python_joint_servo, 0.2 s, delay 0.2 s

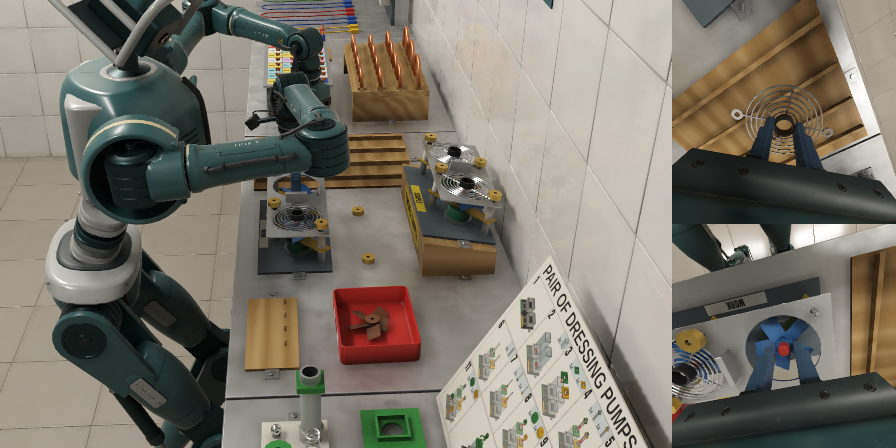R joints 95 1 -92 100 -86 88 -77, 331 84 84, 1 -1 -100, 5 100 -1, 28. L joints 114 74 -113 119 -84 88 -94, 376 329 92, -1 1 -100, -66 75 1, 27. Torso joints 354. Base. Camera 223 -1543 942, 10 86 -51, 99 -12 0
right.servo_j([1.653, 0.011, -1.600, 1.752, -1.503, 1.543, -1.349])
right.gripper.move(0.028)
left.servo_j([1.992, 1.287, -1.974, 2.084, -1.471, 1.530, -1.647])
left.gripper.move(0.027)
torso.move(0.354)
base.move(0.000, 0.000, 0.000)

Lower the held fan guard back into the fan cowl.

right.servo_j([1.715, 0.027, -1.530, 1.741, -1.429, 1.605, -1.369])
right.gripper.move(0.034)
left.servo_j([2.014, 1.282, -1.949, 2.083, -1.441, 1.567, -1.641])
left.gripper.move(0.000)
